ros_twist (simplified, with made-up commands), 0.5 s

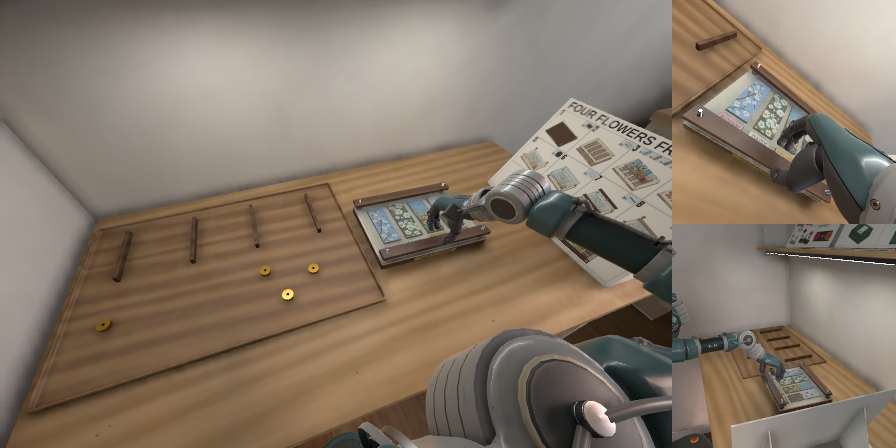R 299 -520 76, 0 0 -100, 93 -37 0, 33, tips 14 23 124, 24 71 125, 6 71 125, -10 41 62, -21 40 56. Base. Head -38 46. Camera 113 -55 558, 55 -42 -72, -61 -79 0

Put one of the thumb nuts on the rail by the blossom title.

twist: {linear: {x: 0.001, y: 0.003, z: 0.009}, angular: {x: 0.01, y: 0.01, z: 0.00}}
gripper: {position: 0.034}
thumb: {thumb_x: 0.000, thumb_y: 0.000, thumb_z: 0.000}
index: {index_x: 0.000, index_y: 0.000, index_z: 0.000}
middle: {middle_x: 0.000, middle_y: 0.000, middle_z: 0.000}
ring: {ring_x: 0.000, ring_y: -0.002, ring_z: 0.005}
little: {little_x: 0.001, little_y: 0.000, little_z: 0.006}
cmd_vel: {linear: {x: 0.000, y: 0.000}, angular: {z: 0.000}}
head: {pan: 0.00, tilt: 0.00}
